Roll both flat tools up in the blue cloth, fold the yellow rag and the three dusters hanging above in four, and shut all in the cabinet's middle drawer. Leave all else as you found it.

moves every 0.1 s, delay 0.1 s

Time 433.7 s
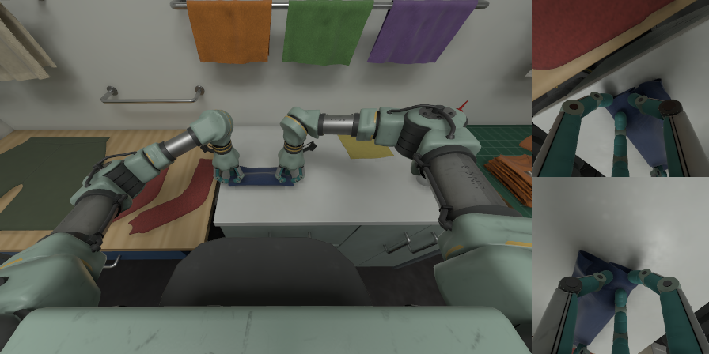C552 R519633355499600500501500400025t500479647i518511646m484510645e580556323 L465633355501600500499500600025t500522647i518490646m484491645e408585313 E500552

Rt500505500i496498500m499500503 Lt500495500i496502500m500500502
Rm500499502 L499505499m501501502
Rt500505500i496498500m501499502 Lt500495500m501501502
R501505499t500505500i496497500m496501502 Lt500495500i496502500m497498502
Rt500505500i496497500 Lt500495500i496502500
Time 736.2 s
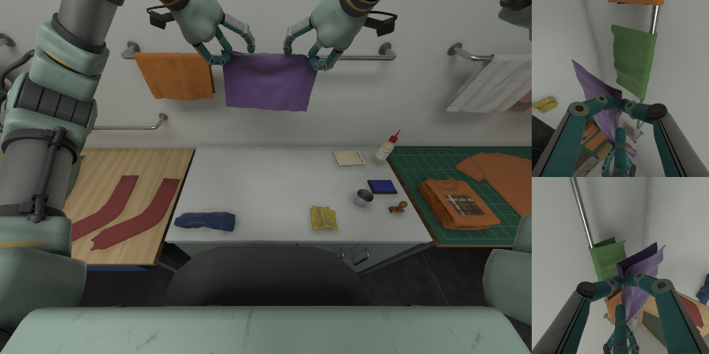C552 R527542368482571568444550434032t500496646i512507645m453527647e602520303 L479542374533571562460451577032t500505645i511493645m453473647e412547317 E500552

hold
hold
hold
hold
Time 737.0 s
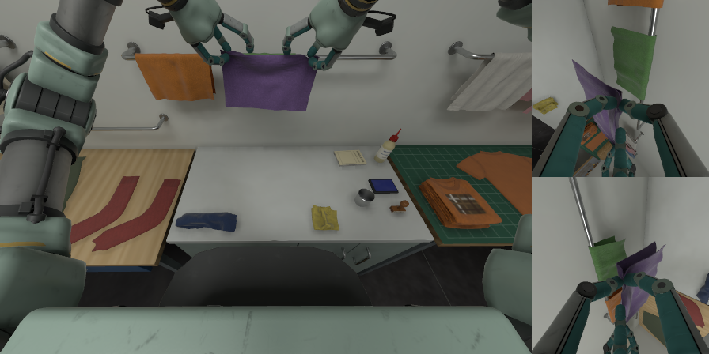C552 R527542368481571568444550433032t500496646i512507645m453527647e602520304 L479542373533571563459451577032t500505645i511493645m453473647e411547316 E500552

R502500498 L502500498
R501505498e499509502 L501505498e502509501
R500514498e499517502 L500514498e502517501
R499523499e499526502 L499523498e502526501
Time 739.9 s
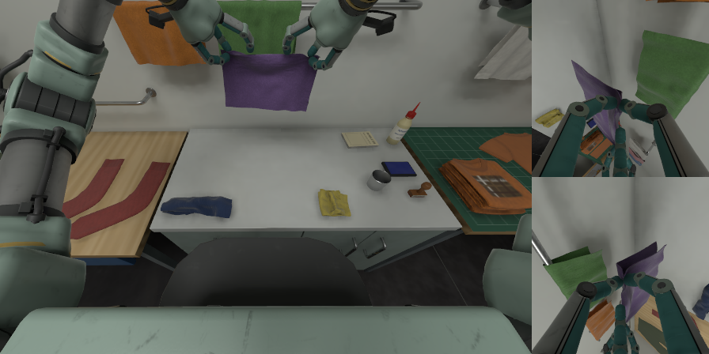C551 R526538369481571568444550433032t500496646i512507645m453527647e600515305 L477537374532571563459451577032t500505645i511493645m453473647e410542317 E500552

R501506503 L500506500
R501509505498499500500 L501509501498498500500
R502512506498498500500 L502512502
R502514508498498500500 L502516503498498500500
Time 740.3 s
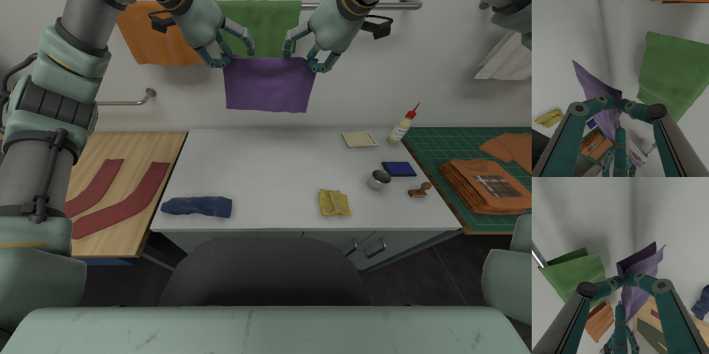C551 R526540371481572567445549432032t500496646i512507645m453527647e600516305 L478540375532572562458452577032t500505645i511493645m453473647e410543317 E500552

R502516509498497500500 L502518504497498500500
R502518510497497500500 L502520504497497500500
R502520510497497500500 L502522504497497500500
R503522511497497501500 L503524504497496500500
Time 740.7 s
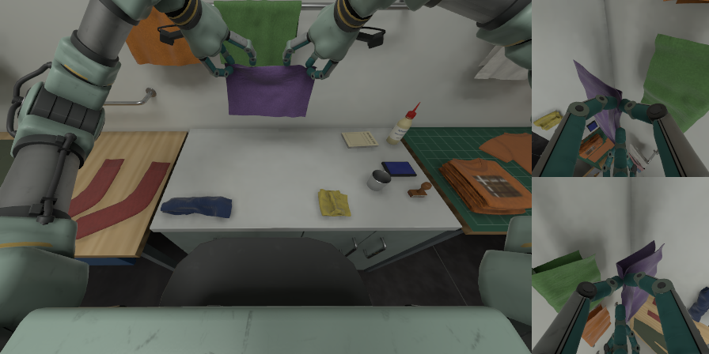C551 R527547374478574564448546428032t500496646i512507645m453527647e601521307 L478547377530574561456454577032t500505645i511493645m453473647e411547318 E500552

R503523511497497500500 L503525504496496501500
R503524510496497500500 L503525504496496501500
R503525509496496500500 L503526504496497501500e508518503
R503525508496496500500 L503526504496497500500
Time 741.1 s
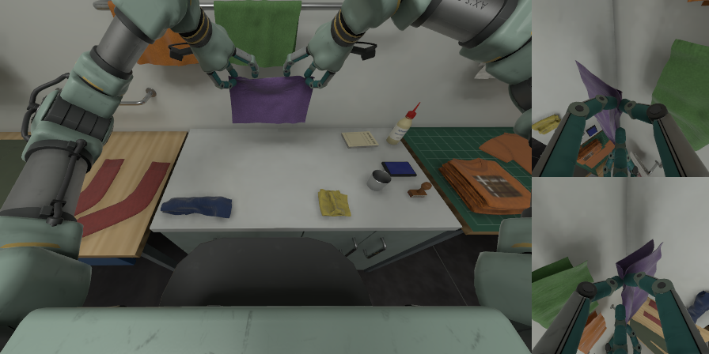C551 R528555378476576560450543425032t500496646i512507645m453527647e601526309 L479556378527577559453457577032t500505645i511493645m453473647e412551318 E500552

R503525508497496501500 L503526504496497500500
R503525506497497500500 L503526504497497500500
R503526505497498500500 L503526503497498500500
R503526504497499500500 L503526503498499500500
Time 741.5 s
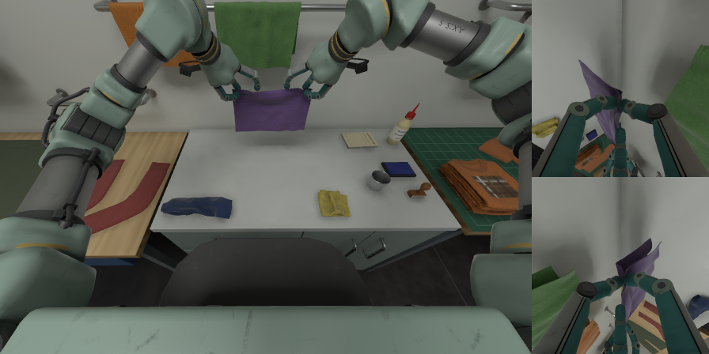C551 R527566382474579556453540421032t500496646i512507645m453527647e600534311 L479567381525579556451460578032t500505645i511493645m453473647e412559321 E500552

R504527504497500500500 L503527503497500500500
R504527504 L503527504
R504527504498500500500 L504527504498500500500
R504527504498500500500 L504527503498500500500
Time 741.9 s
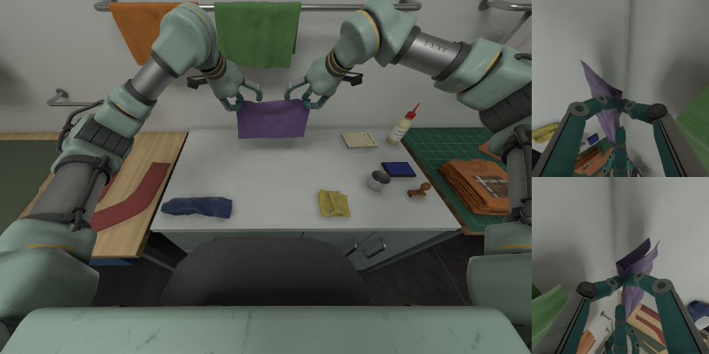C551 R528575383473580554453538420032t500496646i512507645m453527647e601539312 L480576383525580554451463579032t500505645i511493645m453473647e413565320 E500552

R504527503498500500500 L504527503497500500500e508524499
R503528503498500500500 L503526502
R503527502498500500500 L503526502498500500500
R503527502497500500500 L502526502498500500500
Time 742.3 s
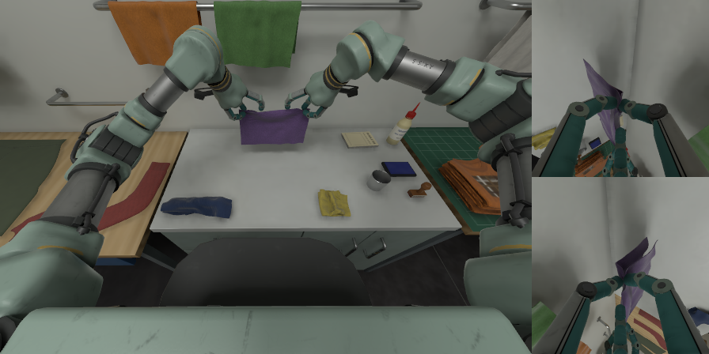C551 R530584385473582551453535419032t500496646i512507645m453527647e601545312 L481585384525582552451465580032t500505645i511493645m453473647e415571320 E500552

R502526502 L502526502498500499500
R502527501497500500500 L501526501498500500500
R501526500 L501525500498500500500
R500525498498500500500 L501524497498500500500
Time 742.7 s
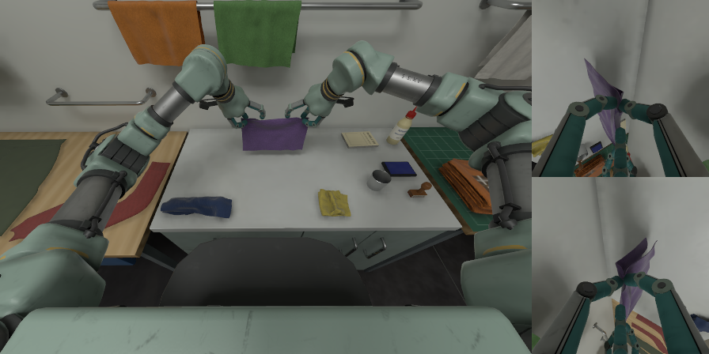C551 R532591384473583549453533418032t500496646i512507645m453527647e603548312 L483592384525583550451467580032t500505645i511493645m453473647e417575317 E500552

R500524495498500500500 L500524493498500500500
R500524490 L500524488498500500500
R500524485498500500500 L499523484498500500500
R500523482498500500500 L500522482498500500500
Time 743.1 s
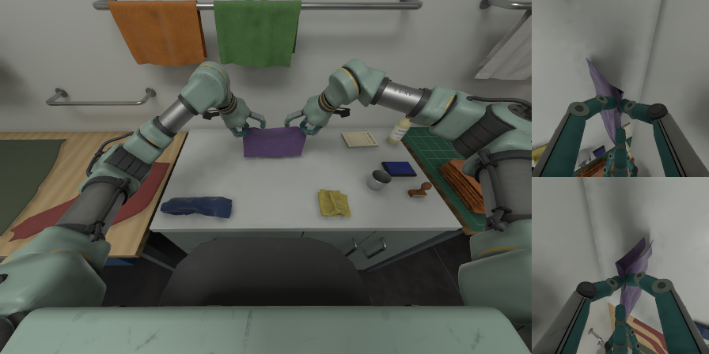C551 R532600382473584547453531417032t500496646i512507645m453527647e604552311 L483600381525584547451469581032t500505645i511493645m453473647e416580315 E500552

R500522481498500500500 L499521481498500500500
R500521480 L499520480498500500500
R500520479e505509496 L500519479
R499518478499500500500 L500518478
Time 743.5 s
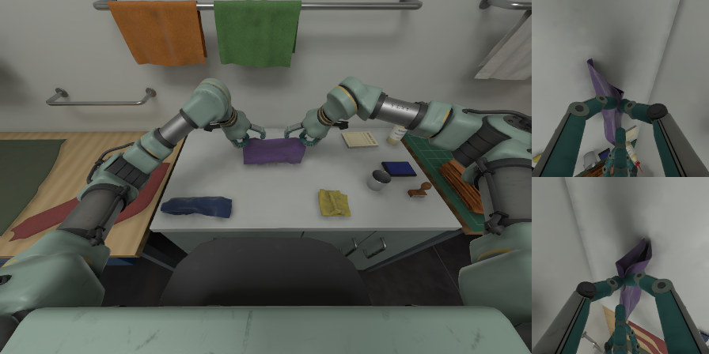C551 R532606377473585546453530417032t500496646i512507645m453527647e606555310 L483606376525585546451470582032t500505645i511493645m453473647e414583313 E500552

R499517477 L500517477e495518490
R500517476 L500516476
R500517476 L500517476
R500517476 L500516477
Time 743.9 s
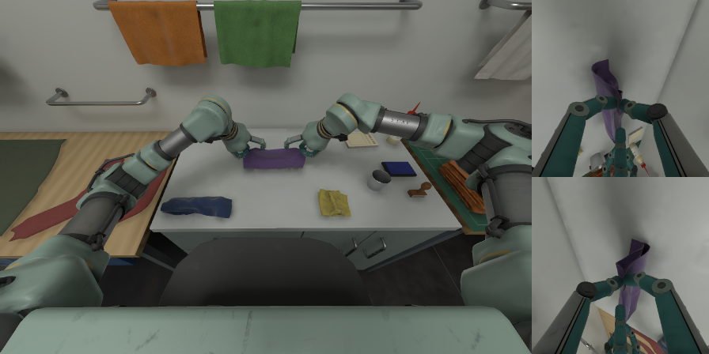C551 R532613369473585545453529417032t500496646i512507645m453527647e609559307 L484613368525585546451471582032t500505645i511493645m453473647e412590309 E500552

R500517477 L500517477
R500517477 L500517477
R500518477 L500517477
R499517477 L500517477
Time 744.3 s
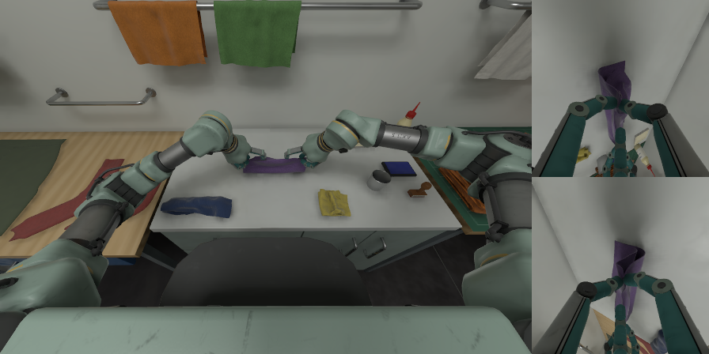C551 R532619362473585545453529417032t500496646i512507645m453527647e612563305 L484619361525585546451471582032t500505645i511493645m453473647e409594306 E500552

R500517477 L499517478
R500516478 L499517478
R500516478 L499516478
R499515479 L500515479
